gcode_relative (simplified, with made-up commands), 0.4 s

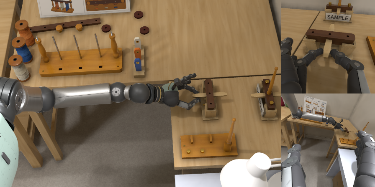R 419 -79 291, -7 98 -20, 94 13 30, 126, tips 0 -75 145, 23 74 147, 0 74 147, -23 74 147. L 613 550 58, 85 30 -43, 31 -95 -6, 15, tips 0 14 144, 23 -83 143, 0 -18 148, -23 -83 143. Camera 660 -369 1492, -15 53 -83, 98 16 -8

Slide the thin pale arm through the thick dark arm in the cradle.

T2 G91 G1 X-4.9 Y-1.9 Z21.8 A0.0 B0.0 C0.0 S27.0
T2 M100 (thumb) 0.0 8.5 0.3
T2 M100 (index) 0.0 -11.7 -7.8
T2 M100 (middle) 0.0 -4.4 -0.6
T2 M100 (ring) 0.0 -11.7 -7.8
